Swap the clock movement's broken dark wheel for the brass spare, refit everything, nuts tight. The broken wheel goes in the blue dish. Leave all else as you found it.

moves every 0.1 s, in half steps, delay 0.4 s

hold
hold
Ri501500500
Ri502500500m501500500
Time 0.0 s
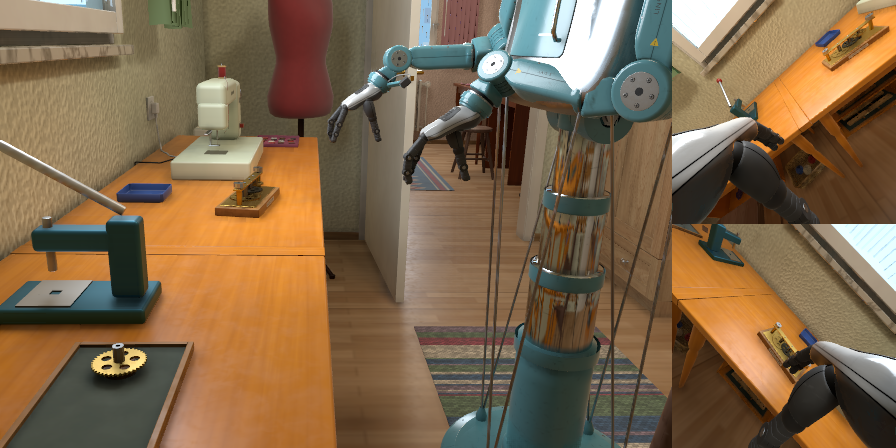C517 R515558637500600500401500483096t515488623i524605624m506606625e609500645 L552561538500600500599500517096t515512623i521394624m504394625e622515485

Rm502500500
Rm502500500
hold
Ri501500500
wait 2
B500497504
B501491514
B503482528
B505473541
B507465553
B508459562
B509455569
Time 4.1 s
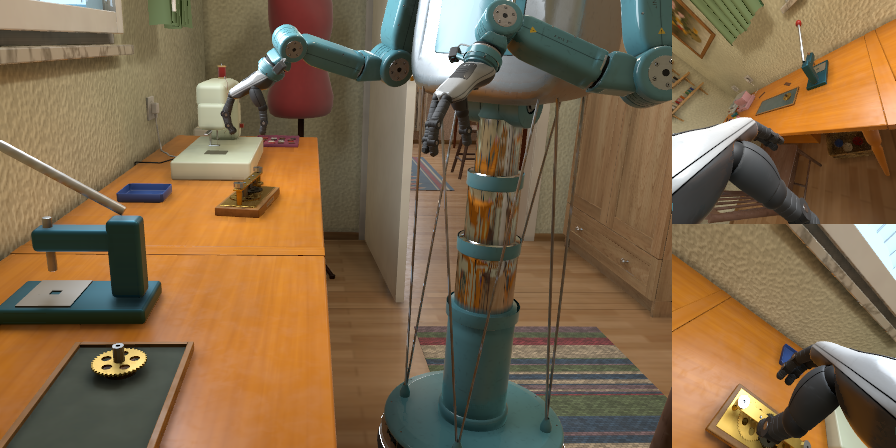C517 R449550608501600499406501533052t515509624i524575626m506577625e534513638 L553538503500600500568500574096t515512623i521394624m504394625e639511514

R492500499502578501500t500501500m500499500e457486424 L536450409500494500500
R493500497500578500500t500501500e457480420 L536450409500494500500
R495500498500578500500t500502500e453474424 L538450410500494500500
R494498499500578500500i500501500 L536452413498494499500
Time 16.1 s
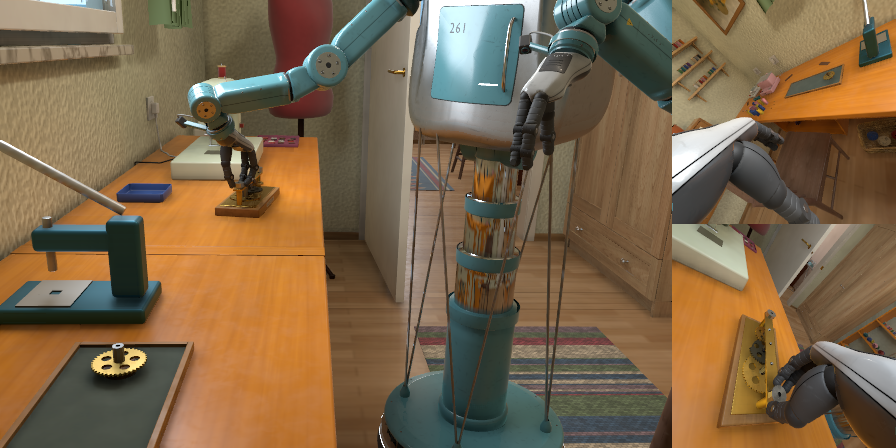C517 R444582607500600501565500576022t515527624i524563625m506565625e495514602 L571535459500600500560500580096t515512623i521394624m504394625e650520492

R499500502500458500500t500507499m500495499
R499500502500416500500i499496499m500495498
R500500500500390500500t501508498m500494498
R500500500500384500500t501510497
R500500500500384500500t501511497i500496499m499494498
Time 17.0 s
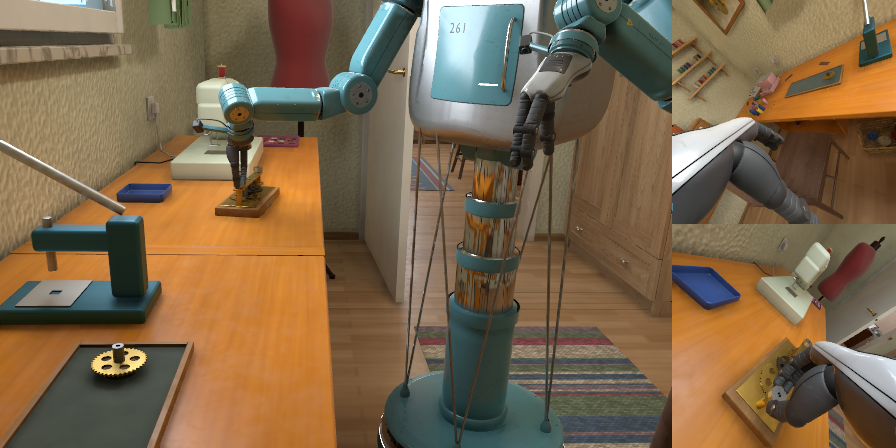C517 R444582607500600500479500598019t516529624i523562625m506563625e515531614 L571535459500600500560500580096t515512623i521394624m504394625e650520492

R499500502500384500500
R499500502500384500500e488452635
R499500502498384499500
R499500502499384497500 L500500500
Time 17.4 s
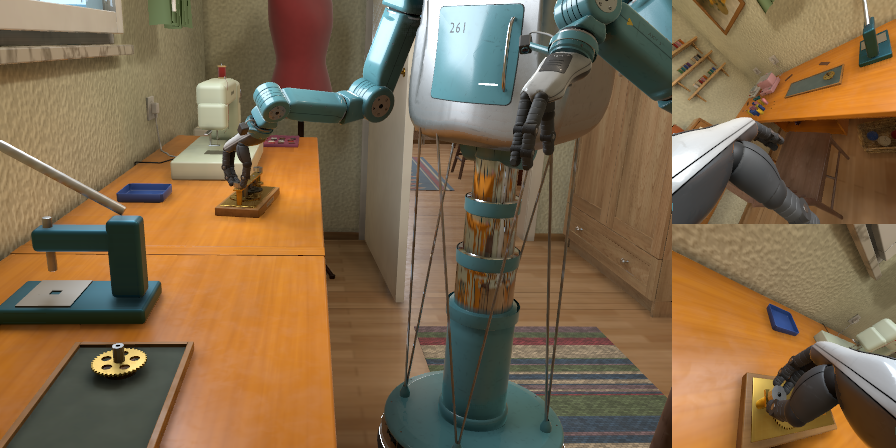C517 R444582606500600501413500550018t516529624i524562625m506563625e525534638 L571535459500600500560500580096t515512623i521394624m504394625e650520492

R498500499499386497500
R497500501498404499500
R497498501496424498500
R497498503499436497500
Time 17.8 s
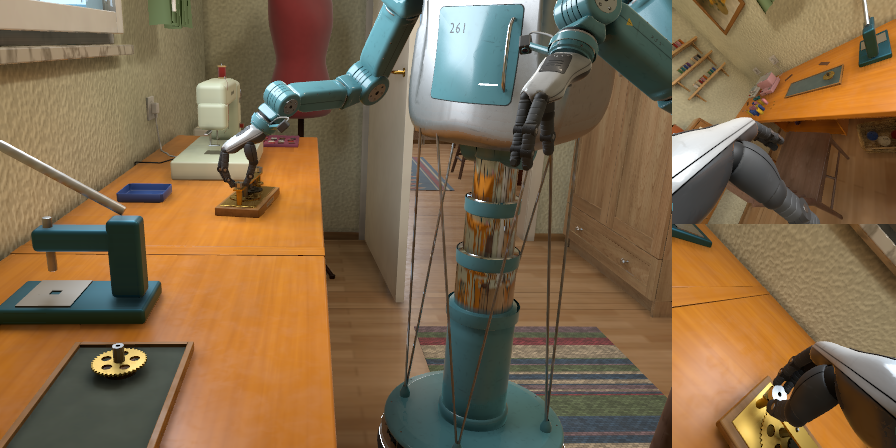C517 R444582606500600501405500469018t515530624i524562625m506563625e519521664 L571535459500600500560500580096t515512623i521394624m504394625e650520492

R496500505501440498500
R497500503500438500500
R497498503498436499500
R497498501498436499500
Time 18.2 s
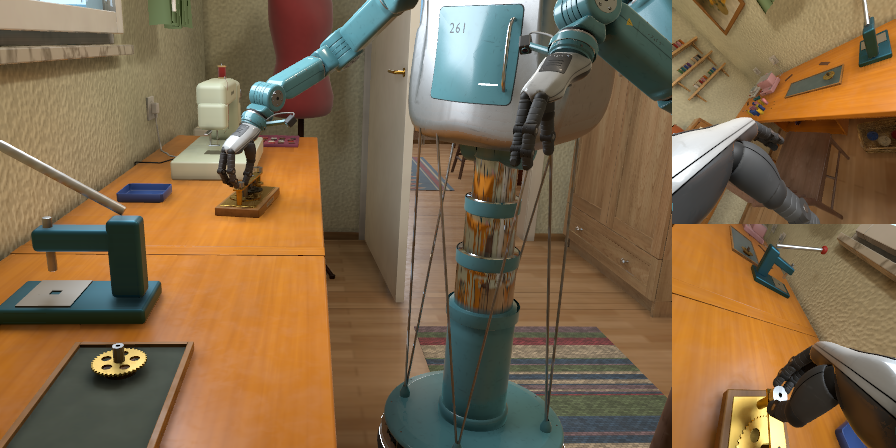C517 R444582606500600501440501420018t515529624i524562625m506563625e502501672 L571535459500600500560500580096t515512623i521394624m504394625e650520492

R497500501500422500500
R497500501501402498500
R498500499501388498500t498510497i499494498
R498500499501384498500
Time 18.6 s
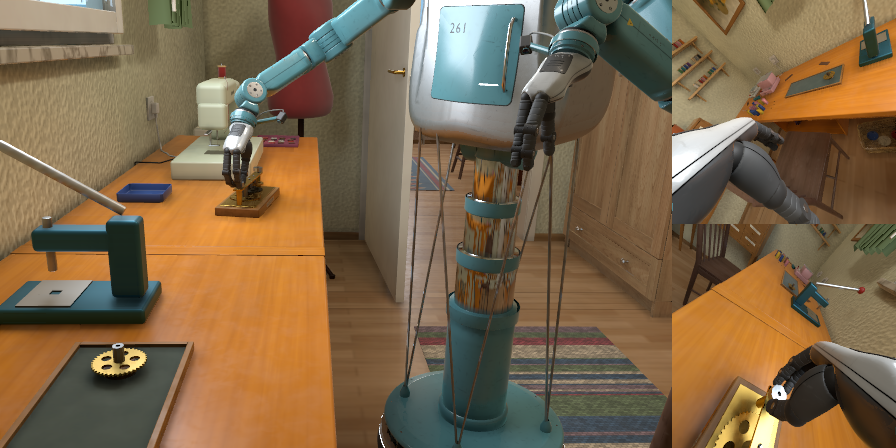C517 R444582607500600501480501402018t517530624i524563626m506563625e497501668 L571535459500600500560500580096t515512623i521394624m504394625e650520492

R501498498501410498500t499505499i499497499m500497499
R501498498501454498500t500499500i500500501m500499500
Rt500499500i500501500m500501500
R500498500501496498500t500498500i500502500m500502500
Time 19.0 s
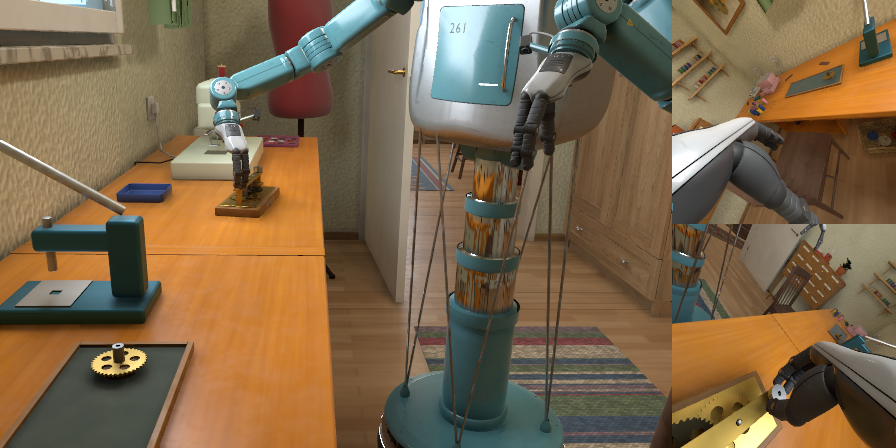C517 R444582607499600500552501414018t517530624i524563625m506563625e488505648 L571535459500600500560500580096t515512623i521394624m504394625e650520492

R500500500501524498500t499498500m500503500
R500502500502566501500t500497500i500503500m500503500
R502500501502596501500t499495500i500506500m500505500
R502498501500606500500t499496500i500505500e554486610
